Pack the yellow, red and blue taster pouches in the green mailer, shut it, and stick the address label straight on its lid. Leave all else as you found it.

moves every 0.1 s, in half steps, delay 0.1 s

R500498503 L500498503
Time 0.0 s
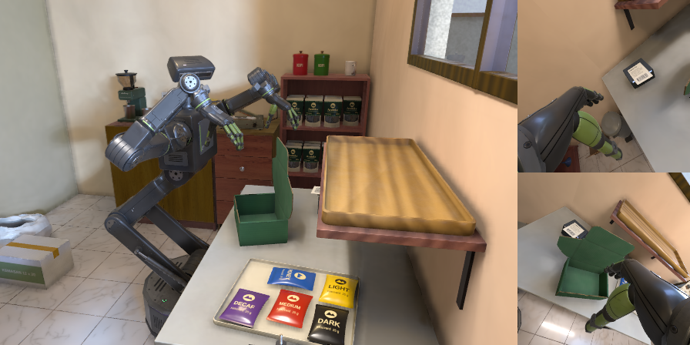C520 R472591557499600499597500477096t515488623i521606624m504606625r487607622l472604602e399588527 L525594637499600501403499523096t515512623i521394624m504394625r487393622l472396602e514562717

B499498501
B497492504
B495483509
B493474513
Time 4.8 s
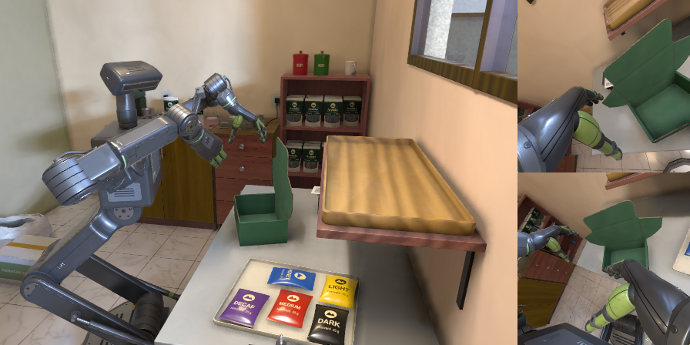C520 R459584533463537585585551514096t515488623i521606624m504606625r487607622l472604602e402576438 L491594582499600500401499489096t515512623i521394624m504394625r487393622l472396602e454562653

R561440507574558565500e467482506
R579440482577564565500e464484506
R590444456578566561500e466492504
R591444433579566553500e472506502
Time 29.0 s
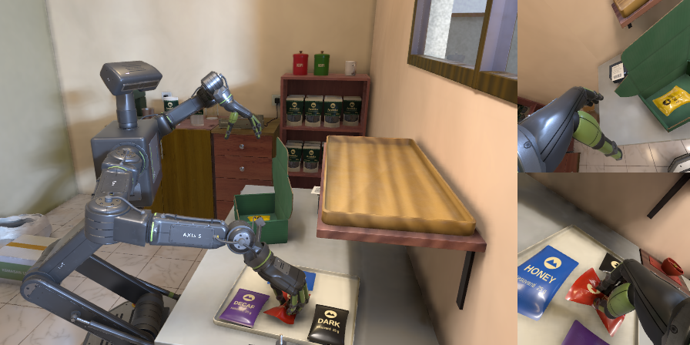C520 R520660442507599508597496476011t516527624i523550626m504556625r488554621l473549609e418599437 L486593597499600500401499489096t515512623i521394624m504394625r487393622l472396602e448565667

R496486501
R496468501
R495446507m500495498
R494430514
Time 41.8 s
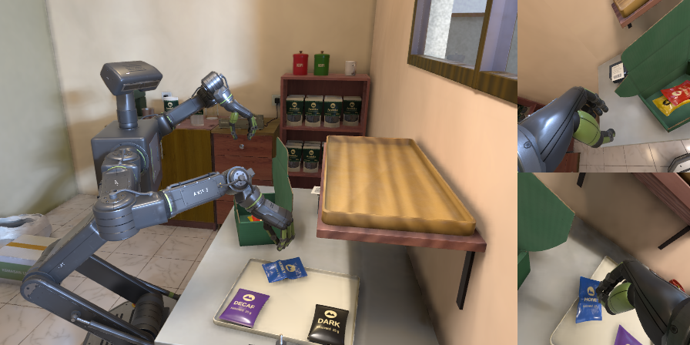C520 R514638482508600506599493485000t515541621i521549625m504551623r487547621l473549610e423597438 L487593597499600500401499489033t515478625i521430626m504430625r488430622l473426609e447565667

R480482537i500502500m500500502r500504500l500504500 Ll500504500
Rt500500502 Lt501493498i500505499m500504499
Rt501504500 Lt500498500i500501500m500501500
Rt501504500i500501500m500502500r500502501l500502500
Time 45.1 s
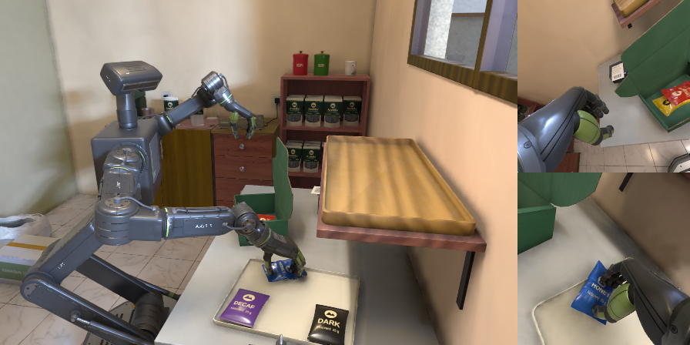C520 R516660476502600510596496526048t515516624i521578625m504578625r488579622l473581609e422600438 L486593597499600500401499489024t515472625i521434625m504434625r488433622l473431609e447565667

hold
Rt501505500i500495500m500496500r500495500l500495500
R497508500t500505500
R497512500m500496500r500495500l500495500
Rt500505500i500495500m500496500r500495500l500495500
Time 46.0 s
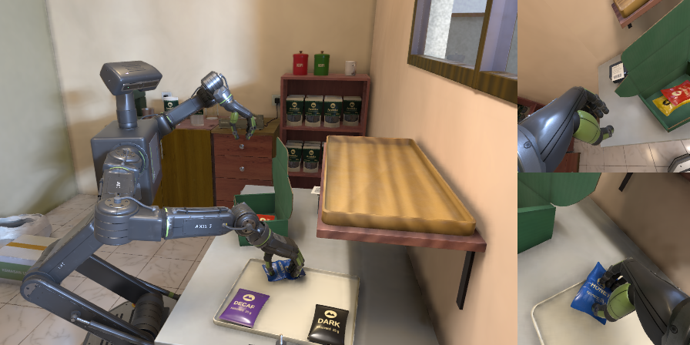C520 R516660476502600510596496526041t515517625i521573626m504573625r488568622l473571609e423600438 L486593597499600500401499489024t515472625i521434625m504434625r488433622l473431609e448565667

Ri500494500m500495500r500495500l500495500
Ri500493500m500494500r500495500l500495500
Ri500492500r500495500l500495500
Ri500491499m500494500r500495500l500495500
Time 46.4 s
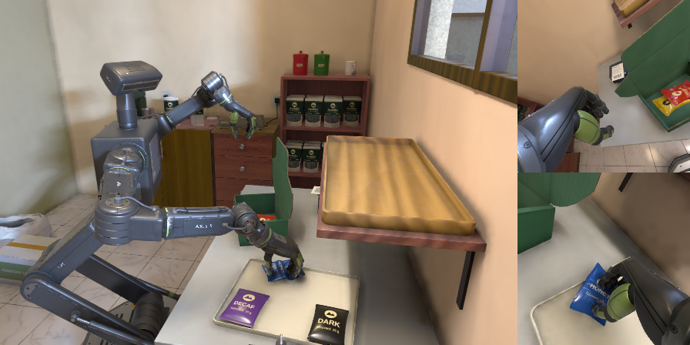C520 R517660476502599510596495526039t515516625i521568626m504570626r488562622l473564609e423600438 L486593597499600500401499489024t515472625i521434625m504434625r488433622l473431609e448565667

Ri500490499m500494500r500495500l500495500
Ri500495499m500494500r500495500l500495500
Rt500505500i500496499m500499500r500499500l500499500
Rt500513499i500492498m500497499
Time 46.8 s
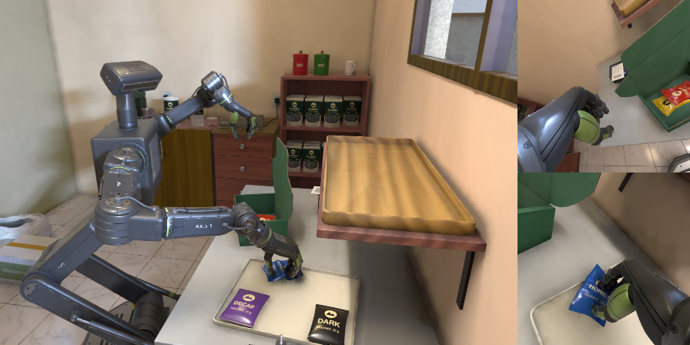C520 R517659476502599510596495526034t515515625i521563626m504566626r488556622l472558609e423600438 L486593597499600500401499489024t515472625i521434625m504434625r488433622l473431609e448565667

Rt501521496i499488496m500495498l500501500
Rt501525495i499486496m500493498r500499500l500499500
Ri499487496m500493498r500498500l500498500
Rt501517496l500498500
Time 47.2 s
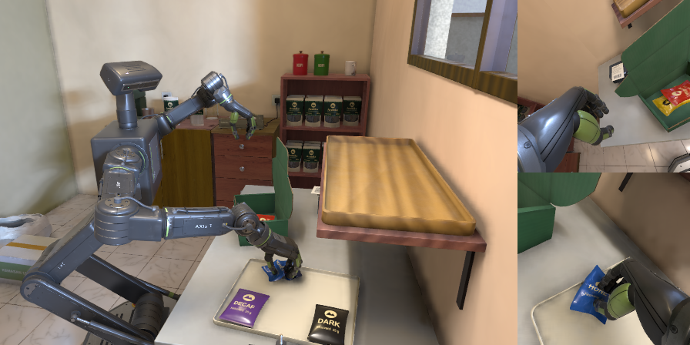C520 R517660476502600510596495526020t516526624i521558625m504563624r488556622l472558609e423600438 L486593597499600500401499489024t515472625i521434625m504434625r488433622l473431609e448565667

Rt501516496i500488496m500494499r500498500l500498500
Rr500498500l500498500
Rt501517495i499488496m500494499r500498500l500498500
Ri499488496m500494498r500497500l500498500
Rt501518495i499487496l500498500
Rm500494498r500497500
R496506501i499487496m500494499l500498500
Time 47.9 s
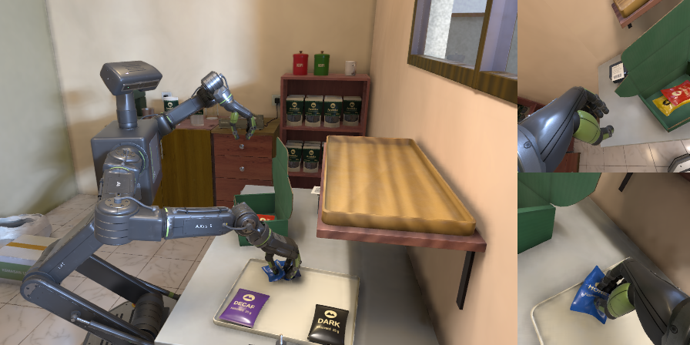C520 R517660476502600510596495526015t516528624i521556626m504559624r488553622l472554609e423600438 L486593597499600500401499489024t515472625i521434625m504434625r488433622l473431609e448565667

R496498501t501518495r500497499 Le493490501
R494482503t501519495i499486495l500498500
R494462503m500495499r500497499
R494440505t501519494i498486495m500494498r500496499l501498500
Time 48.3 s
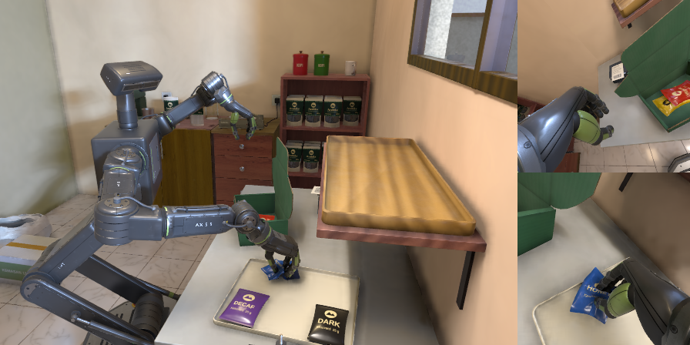C520 R516657476501600509596497526012t515529624i522555626m504557625r487552622l472552609e422600438 L487593597499600500401499489024t515472625i521434625m504434625r488433622l473431609e447564667

R489426515t502519494i497485495l501498500
R474424537500502497500t502519494
R461426558499504496500t503520494m501495498r500498500l500498500 L497498503
R455428572497504494500i499485494
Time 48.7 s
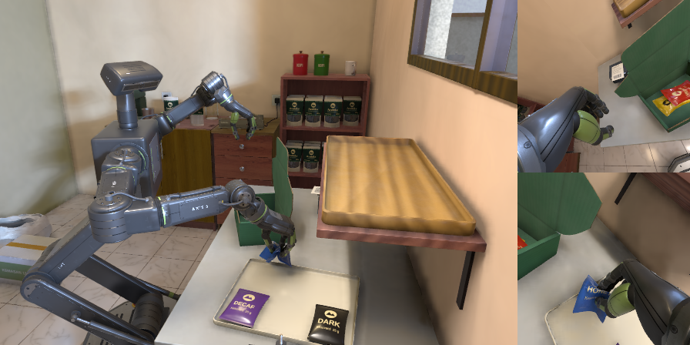C520 R513643482503600509597495525010t514530624i520554627m503555625r487549622l473550609e420598438 L487593597499600500401499489024t515472625i521434625m504434625r488433622l473431609e447564667

R456434576497504494500m501494498
R460444583497504497500t503520494i500484494
R465456592497504497500
R475470599499506496500t503521494e559492519 Le501500499
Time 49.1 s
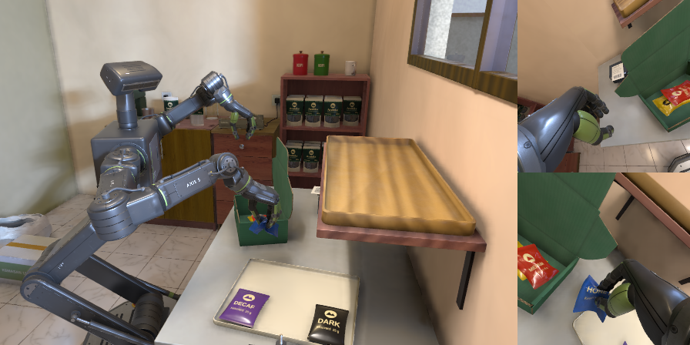C520 R505630498507600507597492521009t514530624i521553626m504555625r487548622l472549609e421597438 L486593597499600500401499489024t515472625i521434625m504434625r488433622l473431609e447564667

R482480604499506496500m500494498e574488530
R487490607497504497500
R488496609497504497500t504522493
R490496607499504496500i497485494m500493497
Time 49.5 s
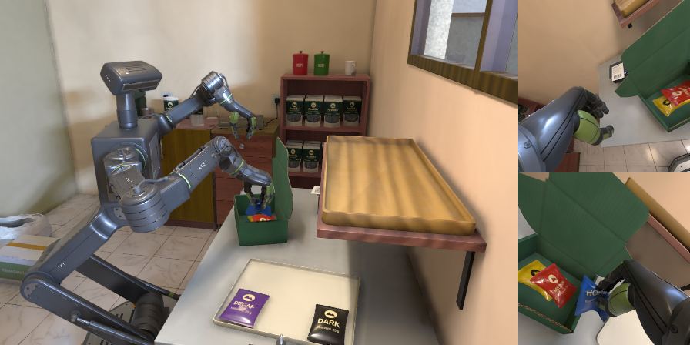C520 R502626520511599505598489518008t513530624i523552626m504554625r487548622l472549609e437595444 L487593597499600500401499489024t515472625i521434625m504434625r488433622l473431609e447564667

R489496606499504496500
R489496603497504497500t504523493
R491496590497504497500e575486581
R493496566
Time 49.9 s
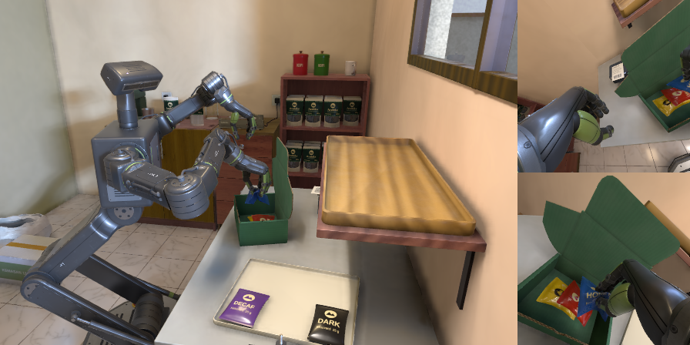C520 R501626543514599503598486515007t512530624i523550626m503553625r487548622l472549609e458594459 L487593597499600500401499489024t515472625i521434625m504434625r488433622l473431609e447564667

R496498539500502497500m501493498
R495498518
hold
Rt506524493
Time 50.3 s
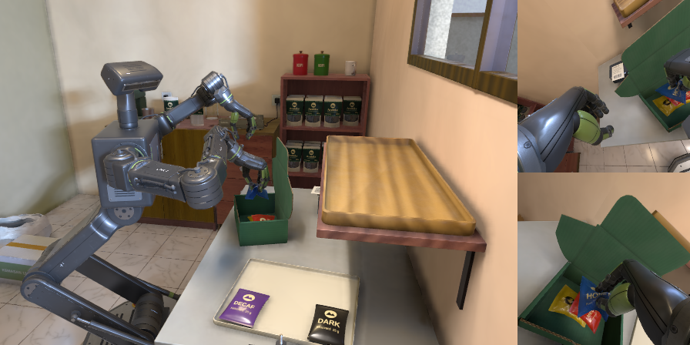C520 R500626550515599503598484514007t511530625i523549625m504553626r487549622l472549609e466593469 L487593597499600500401499489024t515472625i521434625m504434625r488433622l473431609e447564667

Rr501498499
hold
Rm501493497
R499498499
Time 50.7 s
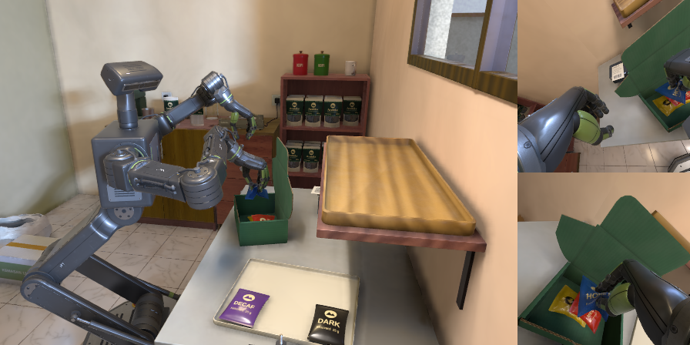C520 R500625550515599503598484514007t511530625i523549625m504553626r487549622l472549609e466593469 L487593597499600500401499489024t515472625i521434625m504434625r488433622l473431609e447564667

R499500499
hold
hold
hold
R502504493499500499500
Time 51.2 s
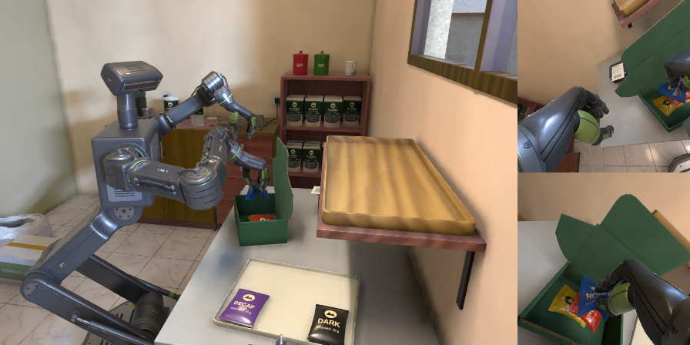C520 R501626550515599503598484514007t511530625i523549625m505553626r487549622l472549609e465593469 L487593597499600500401499489024t515472625i521434625m504434625r488433622l473431609e447564667

R506514486
R509534486
R510552491
R507564496499502501500
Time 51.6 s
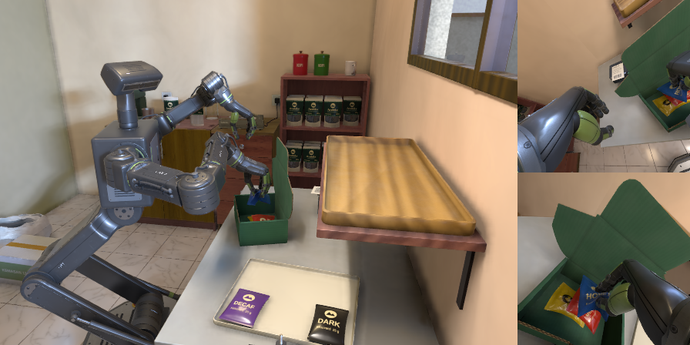C520 R502631547516599502598484514007t511530625i523549625m505553626r487549622l472549609e464595467 L487593597499600500401499489024t515472625i521434625m504434625r488433622l473431609e447564667

R506568500e499532499
R504562502499500499500e499526501
R503552500
R500540500
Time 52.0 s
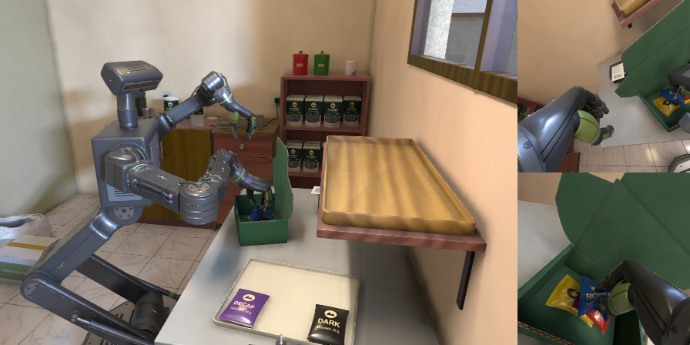C520 R504645547516599501598484514007t511530625i523549625m505553626r487549622l472549609e463602466 L487593597499600500401499489024t515472625i521434625m504434625r488433622l473431609e447564667

R499530499m500493497
R497518500t505518495i498494498m500498498r500503500l499505500
R499512501t504507498i499506500m499507499r500511500l499512501
Rt504499499i499514500m500512499r500514500l499517501
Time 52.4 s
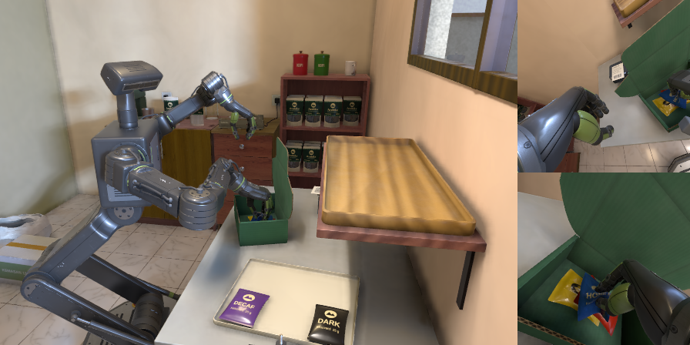C520 R504651547516599501598484514009t511529625i523551626m504555626r487551623l472551609e463606466 L487593597499600500401499489024t515472625i521434625m504434625r488433622l473431609e447564667

Rt503498499i499514499m500510499r501511499l500514500
Rt502499499i497510497m500507499r501511498l501507499
Ri498506499m500503500r500506499l501504499
Ri499501500r500502500
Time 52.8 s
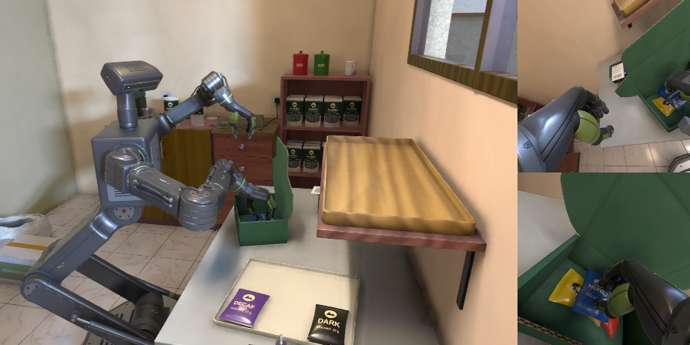C520 R504652547516599501598484514025t515527624i521567625m504567625r488567621l472567609e463606466 L487593597499600500401499489024t515472625i521434625m504434625r488433622l473431609e447564667

Ri501498501m500499500
R497496500t500501500m500499500
R497488500
R494476500
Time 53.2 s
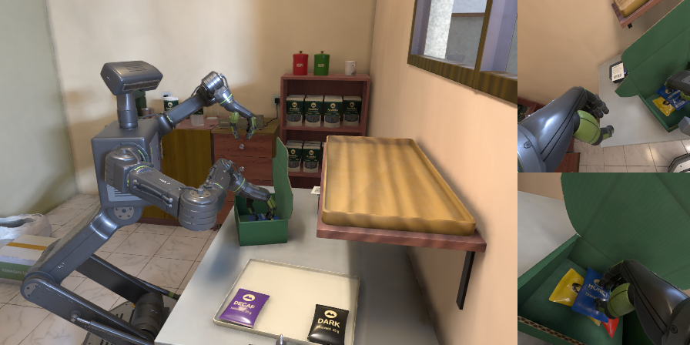C520 R504652547516599501598484514025t515527624i521566625m504567625r488567622l472568609e463606466 L487593597499600500401499489024t515472625i521434625m504434625r488433622l473431609e447564667

R490456498
R486438497
R480426494e498458489
R477420486
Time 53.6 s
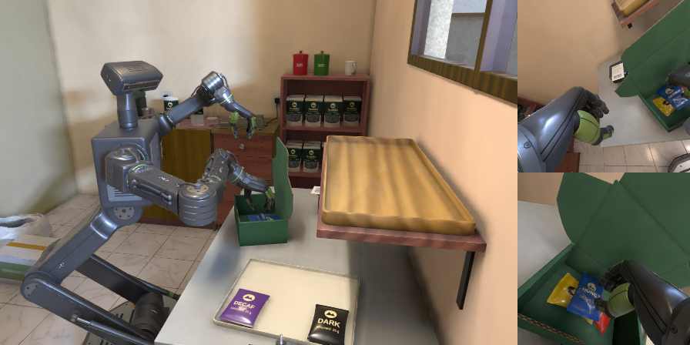C520 R502642546516599502598484514024t515528624i521566625m504567625r488567622l472568609e463603465 L487593597499600500401499489024t515472625i521434625m504434625r488433622l473431609e447564667

R474422475
R474430469
R478448474
R487468482
